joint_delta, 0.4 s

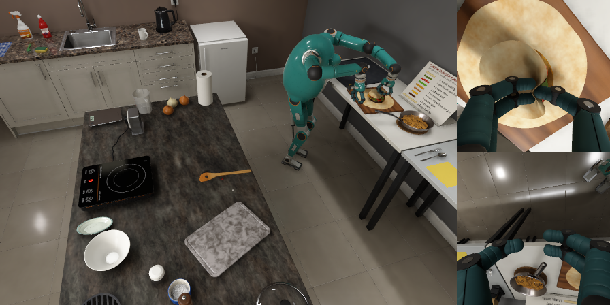R joints 76 97 -58 118 95 -85 -87, 409 -377 1051, 20 -6 -98, -61 77 -17, 26, tips 0 -22 129, 12 21 131, -12 21 131. L joints 97 17 -79 48 -90 94 38, 549 25 937, -6 16 -99, 98 -19 -9, 0, tips 0 9 130, 12 -6 131, -12 -5 131. Torso joints 485. Base. Camera 442 -2230 2151, -35 63 -69, 88 48 0

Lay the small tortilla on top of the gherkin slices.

R500500500500500500500501t500500500i500500499m500500500 L500501500502500500501518t500514501i500484502m500483502 B500500500
